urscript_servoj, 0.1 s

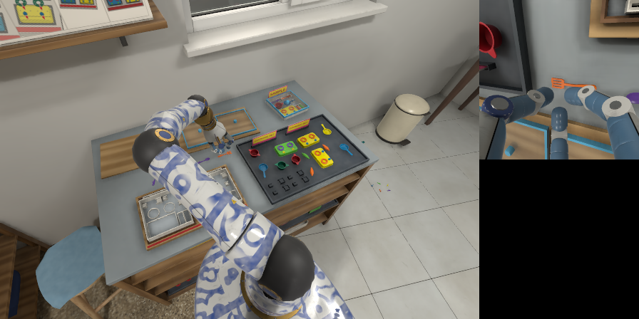R joints -30 71 -59 80 44 57 -85, 599 -103 52, -5 -32 -94, 54 79 -30, 14, tips 0 -15 147, 13 8 147, -13 8 147. Torso joints 514. Base. Camera 7 118 781, 55 -27 -79, -44 -90 0
servoj([-0.5310, 1.2479, -1.0269, 1.3948, 0.7647, 0.9893, -1.4894])
rq_move(229)
set_thumb([0.000, -0.015, 0.147])
set_index([0.013, 0.008, 0.147])
set_middle([-0.013, 0.008, 0.147])
set_torso([0.514])
set_base([0.000, 0.000, 0.0000])

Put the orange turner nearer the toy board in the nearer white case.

servoj([-0.4955, 1.2223, -1.0374, 1.3991, 0.8547, 1.0365, -1.3043])
set_middle([-0.013, 0.007, 0.147])
set_torso([0.513])
